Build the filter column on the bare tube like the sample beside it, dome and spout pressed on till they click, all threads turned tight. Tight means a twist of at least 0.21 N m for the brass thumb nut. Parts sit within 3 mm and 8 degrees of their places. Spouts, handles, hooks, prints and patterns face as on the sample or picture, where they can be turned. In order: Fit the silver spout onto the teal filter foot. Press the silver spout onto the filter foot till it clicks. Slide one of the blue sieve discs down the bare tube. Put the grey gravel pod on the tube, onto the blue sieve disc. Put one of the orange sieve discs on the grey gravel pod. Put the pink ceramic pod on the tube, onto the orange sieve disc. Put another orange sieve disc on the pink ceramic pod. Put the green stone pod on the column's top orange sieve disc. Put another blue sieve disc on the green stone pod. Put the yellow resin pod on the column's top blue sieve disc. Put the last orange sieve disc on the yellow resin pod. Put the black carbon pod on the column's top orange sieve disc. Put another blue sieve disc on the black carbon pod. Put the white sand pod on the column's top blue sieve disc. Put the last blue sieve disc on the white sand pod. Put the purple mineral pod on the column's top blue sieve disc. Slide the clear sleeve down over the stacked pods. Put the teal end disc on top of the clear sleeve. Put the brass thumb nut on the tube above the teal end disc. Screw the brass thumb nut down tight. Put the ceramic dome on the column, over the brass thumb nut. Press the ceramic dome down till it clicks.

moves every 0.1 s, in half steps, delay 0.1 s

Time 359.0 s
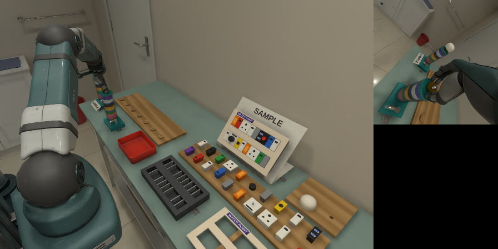C534 R395624511515599506462500593031t515524624i524570625m507571625e416538402

R506502502495528519500t501507498i499495499m500496499
R506500502495528519500t502509499i500496500m500497500
R504500501497528520500t502509498m500497500
R504500501497526518500t503511498i500495499m499496499
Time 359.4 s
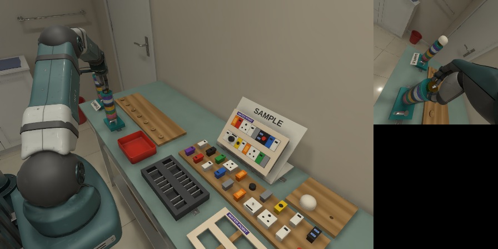C534 R395624511501600500481500598026t514526624i523567625m507568624e417538402

R504502501499526519500t503513497i499494499m499495499
R504502501499528519500t504514497i499493499m500494499
R504502500501522515500t504515496i499493498
R502502501499512508500t505516496m500493498
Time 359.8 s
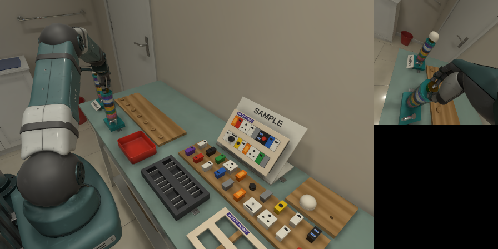C534 R395624511488599500501500600025t513526624i524566625m506567625e418537402

Rt505517496i499493498
Rt505518495m499492498
Rt506519495i499492498
Rt503510498i499496499m500496499
Rt500499500i500500499m501500500
Rt500498500i500502500m500502500
Rt500496500i500504500m500505500
Rt501495500i500507501m500507501
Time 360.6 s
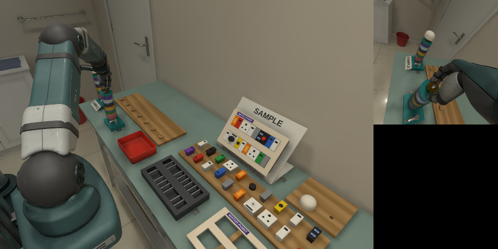C534 R396624511484599501506500600028t512524624i524567625m507568624e418537401

R500502500t502496500i500506500m500508501
Rm499508501
Rt502499500m499507502
Rm499506502
